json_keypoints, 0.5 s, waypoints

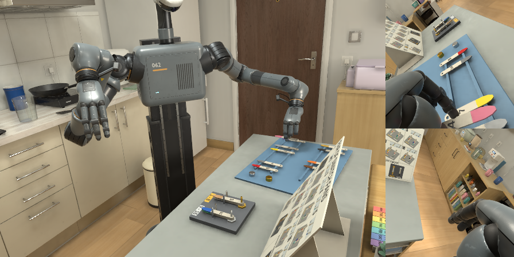R 479 -301 325, 0 0 -100, 100 0 0, 96, tips 17 -13 122, 29 106 123, 6 107 125, -18 107 121. L 259 469 72, 1 0 -100, -74 67 0, 4, tips 17 -31 123, 25 -59 125, 6 -44 70, -13 -41 62. Base. Camera 1334 -260 596, -91 24 -34, 28 96 -7
{"right": {"points": [479.7, -301.9, 444.6, 421.5, -301.3, 324.8, 537.5, -301.4, 324.5], "thumb": [16.9, -12.7, 121.9], "index": [29.1, 106.0, 123.5], "middle": [5.6, 107.0, 124.6], "ring": [-18.0, 106.8, 121.1]}, "left": {"points": [258.1, 469.1, 192.1, 250.0, 476.9, 72.0, 267.4, 461.0, 72.1], "thumb": [16.7, -31.3, 123.1], "index": [24.6, -59.0, 124.8], "middle": [5.6, -43.8, 69.9], "ring": [-13.3, -40.8, 61.8]}, "base": [0.0, 0.0, 0.000]}

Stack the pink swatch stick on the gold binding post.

{"right": {"points": [480.1, -302.0, 444.4, 421.9, -301.4, 324.6, 537.9, -301.4, 324.3], "thumb": [16.8, -12.7, 121.9]}, "left": {"points": [332.3, 374.3, 201.7, 325.1, 378.6, 81.6, 340.4, 365.7, 81.8], "thumb": [17.6, -35.9, 122.2], "index": [24.6, -54.7, 123.4], "middle": [5.6, -43.7, 68.9], "ring": [-13.2, -41.2, 61.3]}, "base": [0.0, 0.1, -0.001]}
